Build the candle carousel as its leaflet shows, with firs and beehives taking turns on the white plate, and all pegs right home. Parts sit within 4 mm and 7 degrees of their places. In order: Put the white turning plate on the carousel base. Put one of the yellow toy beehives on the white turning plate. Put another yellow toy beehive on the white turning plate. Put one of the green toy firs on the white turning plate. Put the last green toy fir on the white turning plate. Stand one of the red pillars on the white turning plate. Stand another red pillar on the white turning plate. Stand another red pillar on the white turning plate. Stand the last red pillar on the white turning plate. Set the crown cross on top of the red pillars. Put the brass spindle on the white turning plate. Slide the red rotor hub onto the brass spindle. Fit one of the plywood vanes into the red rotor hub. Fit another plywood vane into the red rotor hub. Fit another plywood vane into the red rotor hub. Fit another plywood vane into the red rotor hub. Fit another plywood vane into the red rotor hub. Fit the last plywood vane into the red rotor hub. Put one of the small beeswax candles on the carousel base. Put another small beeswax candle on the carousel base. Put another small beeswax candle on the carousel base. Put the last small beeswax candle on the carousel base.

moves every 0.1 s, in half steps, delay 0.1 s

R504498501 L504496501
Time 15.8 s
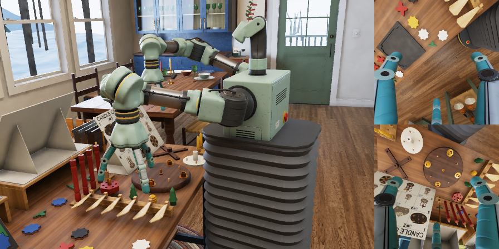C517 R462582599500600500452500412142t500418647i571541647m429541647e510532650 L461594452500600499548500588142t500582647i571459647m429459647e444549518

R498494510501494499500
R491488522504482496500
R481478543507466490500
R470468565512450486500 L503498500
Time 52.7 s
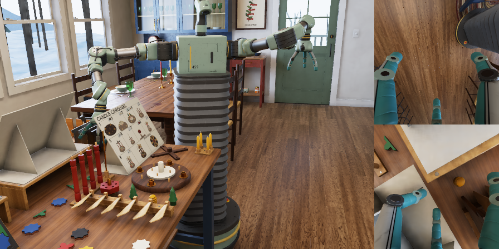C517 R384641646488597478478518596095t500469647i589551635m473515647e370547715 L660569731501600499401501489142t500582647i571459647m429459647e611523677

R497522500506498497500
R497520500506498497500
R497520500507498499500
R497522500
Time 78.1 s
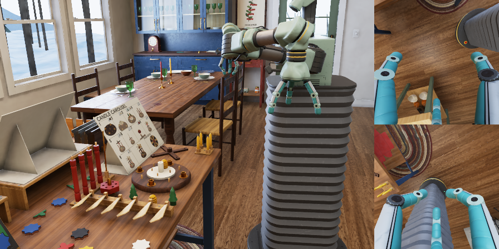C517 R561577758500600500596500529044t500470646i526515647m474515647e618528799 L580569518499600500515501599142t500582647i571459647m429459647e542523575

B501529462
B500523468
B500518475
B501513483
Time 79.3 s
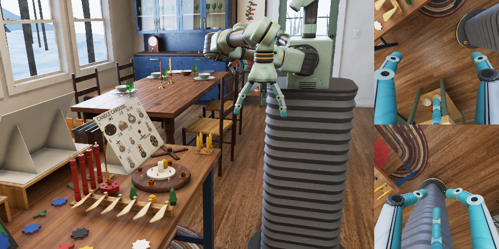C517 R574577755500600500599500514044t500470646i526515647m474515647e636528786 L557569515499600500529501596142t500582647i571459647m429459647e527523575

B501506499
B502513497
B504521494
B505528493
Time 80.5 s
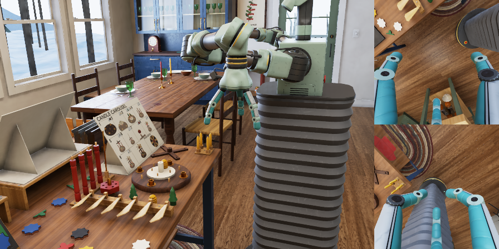C517 R563577724500600500600500507044t500470646i526515647m474515647e627528751 L530569486498600499536501593142t500582647i571459647m429459647e504523548

B513571483
B513572482
B512572482
B512571483
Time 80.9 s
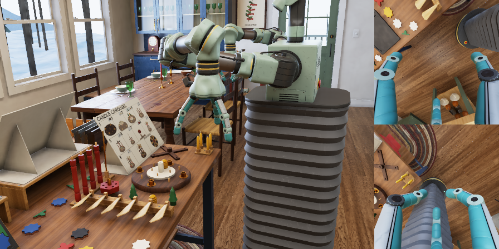C517 R553577702500600500600500503044t500470646i526515647m474515647e619528726 L508569466499600500540501592142t500582647i571459647m429459647e486523530

B512569483
B512567483
B512564484
B511560485
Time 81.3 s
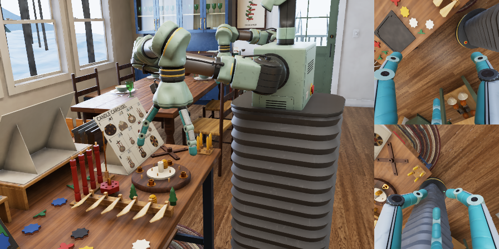C517 R543576680500600500600500498044t500470646i526515647m474515647e610528702 L487569447499600500544501590142t500582647i571459647m429459647e468523512

B510555486
B509550488
B508544489
B506538491
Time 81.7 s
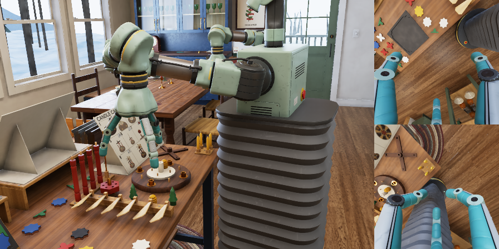C517 R533577663500600500600500494044t500470646i526515647m474515647e601528682 L467569432499600500548501588142t500582647i571459647m429459647e452523498

B505531492
B504524494
B503516496
B501509498
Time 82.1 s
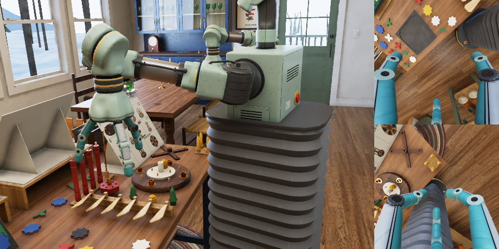C517 R528576654500600500600500491044t500470646i526515647m474515647e596528671 L457569424499600500550500587142t500582647i571459647m429459647e442523491

hold
hold
hold
hold
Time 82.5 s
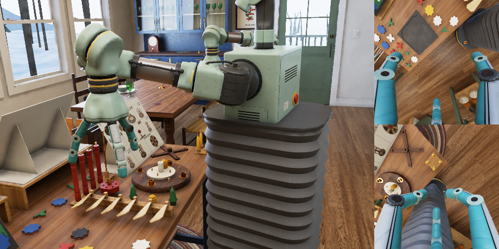C517 R527577653500600500600500491044t500470646i526515647m474515647e595528669 L455569424499600500550501586142t500582647i571459647m429459647e441523489

hold
hold
hold
L503498497
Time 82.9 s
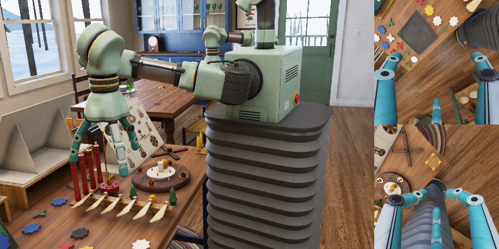C517 R527577653500600500600500491044t500470646i526515647m474515647e595528669 L455569424499600500550501586142t500582647i571459647m429459647e441523489

L506496497496500499500
L506494494494498497500
L506494492490498496500
L504494487489498494500
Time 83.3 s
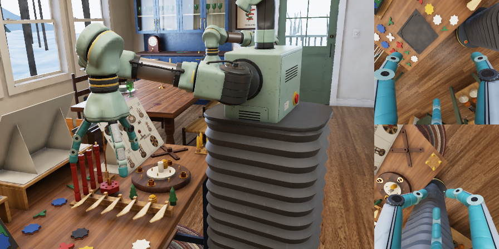C517 R527577653500600500600500491044t500470646i526515647m474515647e595528669 L456569423499600498550502586142t500582647i571459647m429459647e440524490

L506494486486498494500
L507490482482498493500
L509488480480498491500
L509486478476498490500
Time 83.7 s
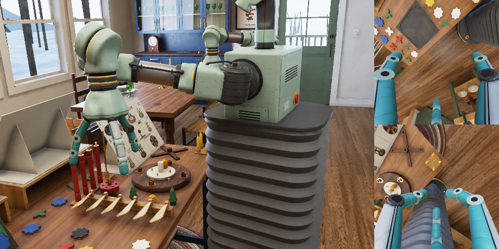C517 R527577653500600500600500491044t500470646i526515647m474515647e595528669 L456568421503600491549506587142t500582647i571459647m429459647e440527491

L509484478475498488500
L508482476471498487500
L508478476468498487500
L506474477465500484500
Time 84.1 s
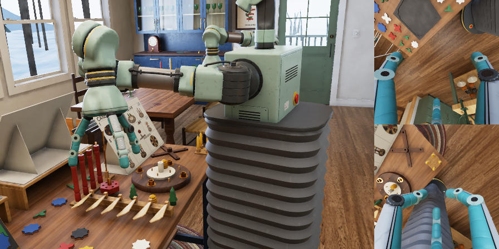C517 R527577653500600500600500491044t500470646i526515647m474515647e595528669 L457566417509597478549515586142t500582647i571459647m429459647e439534493

L503470477462500484500
L502468479459502484500
L499464479456502484500
L496462482454504481500
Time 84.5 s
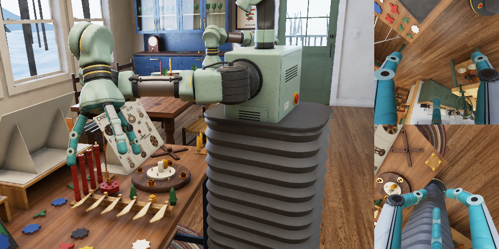C517 R527577653500600500600500491044t500470646i526515647m474515647e595528669 L458561413517589459551528581142t500582647i571459647m429459647e439544496

L492458486452504479500
L489454491449506479500
L483452497447508479500
L477450502445510478500e526598522
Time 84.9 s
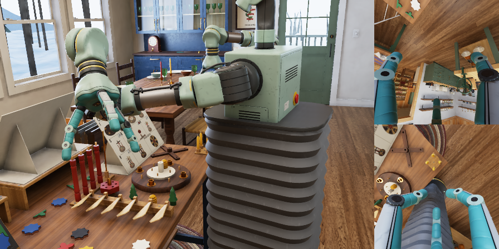C517 R527577653500600500600500491044t500470646i526515647m474515647e595528669 L457555410524573437556542571142t500582647i571459647m429459647e440558498

L472452511444514476500
L464452518444516476500
L460454528442518475500
L453458537441522473500
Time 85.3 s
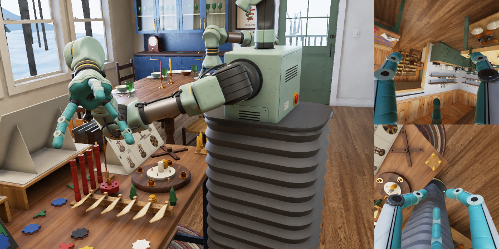C517 R527577653500600500600500491044t500470646i526515647m474515647e595528669 L452546411527547416567554552142t500582647i571459647m429459647e445574501

L445466547441524473500
L439472558440528472500
L435482571441530471500
L432494582440534469500e586612495
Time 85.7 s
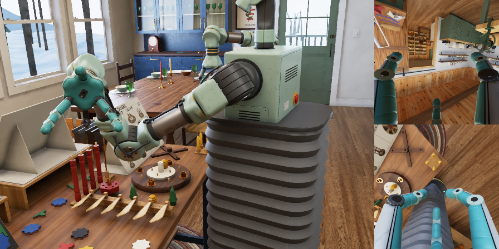C517 R527577653500600500600500491044t500470646i526515647m474515647e595528669 L444539418520514403579556524142t500582647i571459647m429459647e454592500

L430508592441536468500
L430524603443540466500
L431538613445544466500
L435556620447546465500
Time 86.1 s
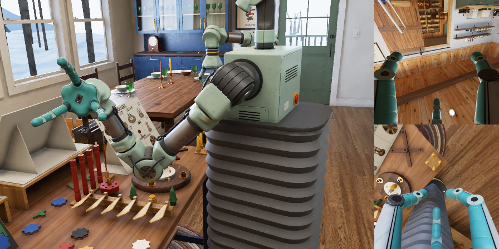C517 R527577653500600500600500491044t500470646i526515647m474515647e595528669 L432538433500479402590543491142t500582647i571459647m429459647e468610499

L441574623447548462500e628586466
L447592621448550458500
L453610612451550452500
L457626600452548447500
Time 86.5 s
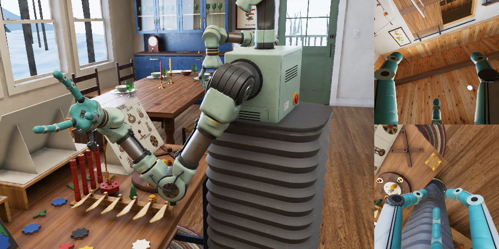C517 R527577653500600500600500491044t500470646i526515647m474515647e595528669 L421548453469455416589517458142t500582647i571459647m429459647e488624493

L461640593447548440500
L467656601439548431500
L482672623424550424500e621512386
L506696647408554419500e620498382
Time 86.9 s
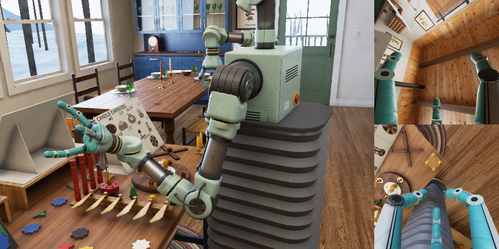C517 R527577653500600500600500491044t500470646i526515647m474515647e595528669 L413569471434450444573475437142t500582647i571459647m429459647e509632479

L541718666395560420500e618484381
L579728685388572427500e604472380
L605702704396586447500e573468397
L609638720416596473500e523474425
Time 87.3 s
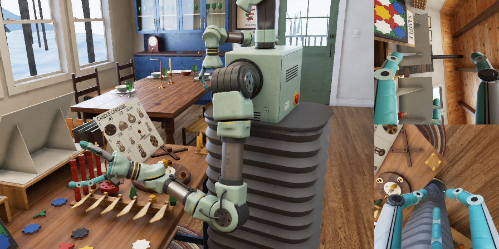C517 R527577653500600500600500491044t500470646i526515647m474515647e595528669 L416603498405469493530419450142t500582647i571459647m429459647e528631460

L596560730442600497500e468486461
L581494728462602515500e427494490
L575456719474600525500e399498508
L581442700477598528500e387496518
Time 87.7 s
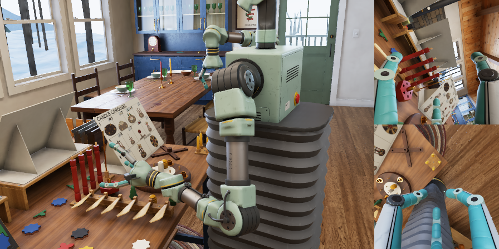C517 R528577653500600500600500491044t500470646i526515647m474515647e595528669 L433620535415485551504402478142t500582647i571459647m429459647e529628452

L591446679475596529500e381490520
L602456652473592532500e379486522
L606472628467588532500e381480523
L607490602463584533500e382474525
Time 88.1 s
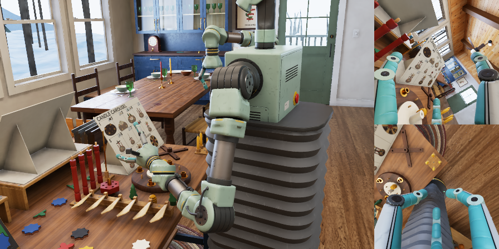C517 R527577653500600500600500491044t500470646i526515647m474515647e595528669 L449613567455485588510401488142t500582647i571459647m429459647e512627455

L603506576457580533500e385468525
L595520550454576533500e389462523
L583532526450572532500e393458522
L571542504449566530500e398452521
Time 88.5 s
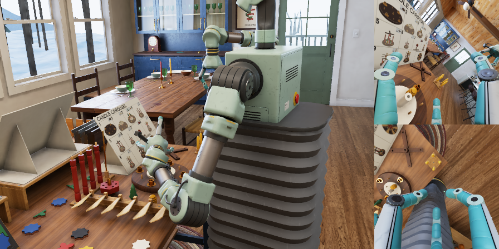C517 R527577653500600500600500491044t500470646i526515647m474515647e595528669 L467615581499502600525403502142t500582647i571459647m429459647e495623458

L555548485444560529500e403448521
L540554467441556529500e406444518
L526554452439550526500e409440521
L517550442436544523500e408434522
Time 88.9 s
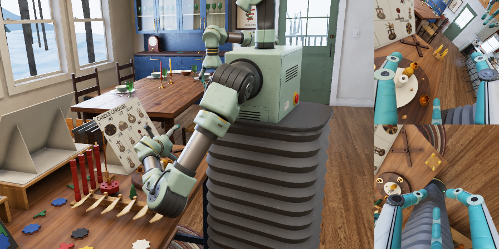C517 R527577653500600500600500491044t500470646i526515647m474515647e595528669 L479624581530533589544412517142t500582647i571459647m429459647e481616461

L511538445436534517500e409430527
L509524455440522510500e412426532
L511510468446510505500e417426538
L510502476452500502500e424424540
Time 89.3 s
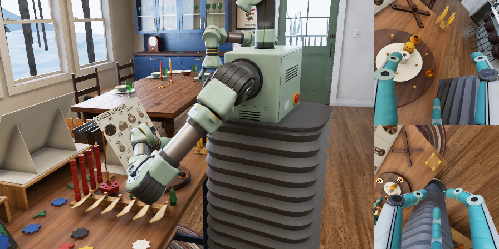C517 R527577653500600500600500491044t500470646i526515647m474515647e595528669 L482632572542564565558426534142t500582647i571459647m429459647e467605464

L510498479456494501500e431426538
L506500477458488502500e439424534
L502502473462484504500e446426530
L495502469462482506500e450424526
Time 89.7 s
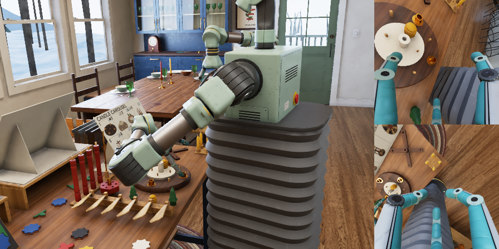C517 R527577653500600500600500491044t500470646i526515647m474515647e595528669 L483634568540579547558438553142t500582647i571459647m429459647e455593470

L488502464463480508500e456426523
L482502461464478509500e460426522
L480502459467478509500e464428518
L475502457469476511500e469430516
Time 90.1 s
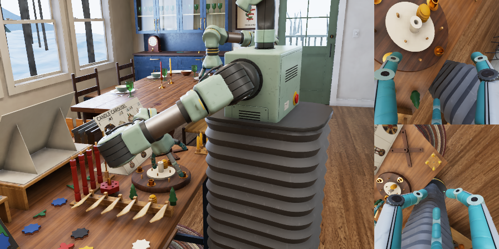C517 R527577653500600500600500491044t500470646i526515647m474515647e595528669 L481635562533588533554454570142t500582647i571459647m429459647e448582473

L474500456472476511500e473432512
L470498454473474512500e477434511
L470498454476476512500e480438508
L468496456477476514500e483440508
